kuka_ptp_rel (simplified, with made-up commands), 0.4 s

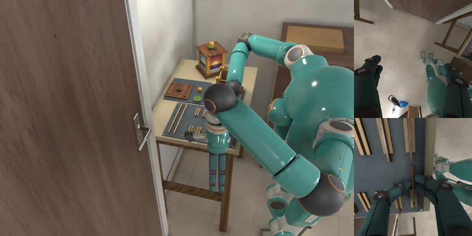R joints 64 71 -73 134 -109 77 92, 295 -215 20, -6 2 -100, -97 23 6, 7, tips 0 -12 146, 12 12 146, -12 11 147. L joints 110 90 -61 98 -65 115 -49, 398 351 417, 0 -1 -100, 0 -100 1, 126, tips 0 75 145, 12 -74 147, -12 -74 147. Torso joints 465. Base. Camera 430 937 1111, 9 -74 -66, -100 -7 -5

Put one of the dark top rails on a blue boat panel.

R: PTP_REL {A1 -0.11, A2 -0.09, A3 -0.06, A4 -0.10, A5 -0.16, A6 -0.05, A7 -0.02}
R: GRIP(13.0)
R: SET_thumb({thumb_x 0.0, thumb_y -1.0, thumb_z -0.1})
R: SET_middle({middle_x 0.0, middle_y 0.9, middle_z -0.1})
